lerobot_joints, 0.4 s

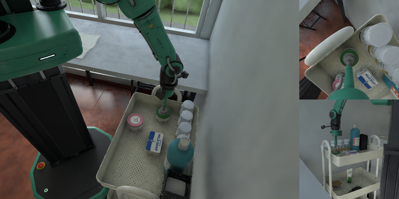R joints -70 69 22 59 0 30 149, 229 462 749, 0 0 -100, 98 19 0, 0. Torso joints 819. Camera 596 127 1388, -54 38 -75, 52 85 5
{"j1.pos": -69.7, "j2.pos": 69.2, "j3.pos": 22.2, "j4.pos": 58.7, "j5.pos": 0.4, "j6.pos": 29.9, "j7.pos": 148.6, "grip.pos": 0, "t1.pos": 818.9}

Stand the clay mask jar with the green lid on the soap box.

{"j1.pos": -69.7, "j2.pos": 63.2, "j3.pos": 22.8, "j4.pos": 62.9, "j5.pos": 0.3, "j6.pos": 31.0, "j7.pos": 148.8, "grip.pos": 0, "t1.pos": 819.1}
